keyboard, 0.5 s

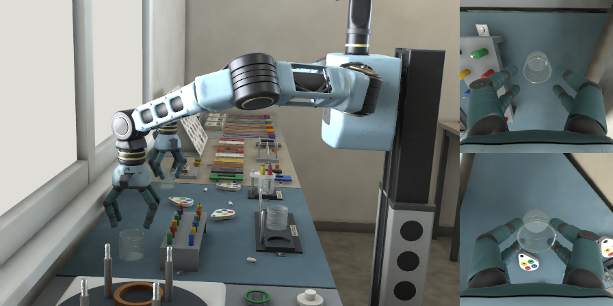R -190 447 1658, 0 100 0, 81 0 59, 39, tips 19 -28 130, 19 28 131, -19 26 130, -19 -27 131. L -208 418 1136, 0 100 0, -100 0 3, 57, tips 19 37 131, 19 -36 131, -19 -36 131, -19 37 131. Base. Camera 1313, 1 22 98, 100 -3 0

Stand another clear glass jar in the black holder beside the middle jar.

R> d81 r79 s55 q8 x15
